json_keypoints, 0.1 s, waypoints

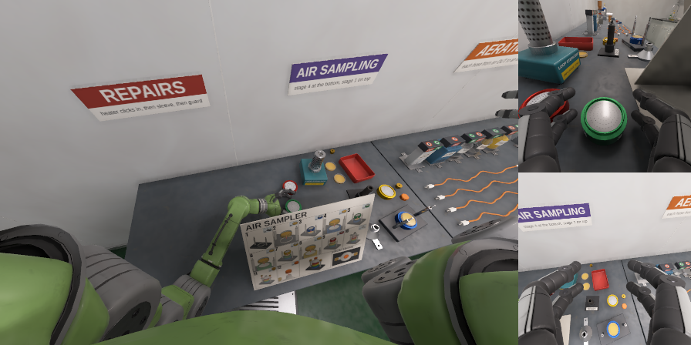R 449 -555 525, 81 11 -58, 14 -99 0, 67, tips 18 -41 147, 18 41 147, -18 41 146, -18 -42 146. L 425 -145 40, 23 -90 -38, -97 -25 1, 83, tips 18 48 147, 18 -51 147, -18 -51 147, -18 51 147. Base. Camera 104 0 739, 57 2 -82, 3 -100 0
{"right": {"points": [351.9, -568.7, 594.0, 443.1, -512.4, 524.7, 455.1, -598.1, 525.0], "thumb": [18.4, -41.3, 146.6], "index": [18.4, 41.3, 146.6], "middle": [-18.4, 41.3, 146.5], "ring": [-18.4, -41.6, 146.4]}, "left": {"points": [397.8, -37.5, 85.1, 375.0, -157.8, 39.9, 474.8, -132.4, 39.2], "thumb": [18.4, 48.4, 146.7], "index": [18.4, -50.5, 146.8], "middle": [-18.4, -50.5, 146.8], "ring": [-18.4, 50.5, 146.9]}, "base": [0.0, 0.0, 0.000]}

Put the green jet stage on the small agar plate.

{"right": {"points": [352.1, -568.2, 594.2, 443.2, -512.1, 524.9, 455.3, -597.5, 525.2], "thumb": [18.4, -41.0, 146.9], "index": [18.4, 41.0, 146.9], "middle": [-18.4, 41.5, 146.4], "ring": [-18.4, -41.7, 146.4]}, "left": {"points": [397.1, -37.0, 78.3, 386.6, -154.8, 33.9, 463.1, -135.2, 33.9], "thumb": [18.4, 37.1, 146.7], "index": [18.4, -35.8, 146.8], "middle": [-18.4, -35.7, 146.8], "ring": [-18.4, 35.7, 146.9]}, "base": [0.1, 0.5, 0.000]}
